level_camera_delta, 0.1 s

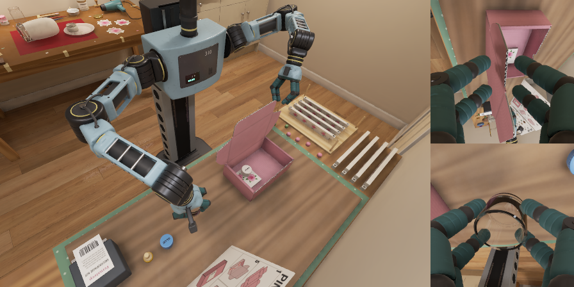R -30 623 263, 16 97 19, -92 22 -32, 34, tips 19 -24 130, 19 27 131, -19 23 131, -19 -22 130. L 300 527 678, -17 87 -47, 72 -22 -66, 23, tips 19 20 131, 19 -19 131, -19 -20 131, -19 20 131. Base. Camera 782, 5 77 64, 100 -6 0

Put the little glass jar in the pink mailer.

R574501525500492499485t500512497i500479494m500480493r500519494 L500500500500500500501t500500500i500500500m500500500r500500500 B500500500
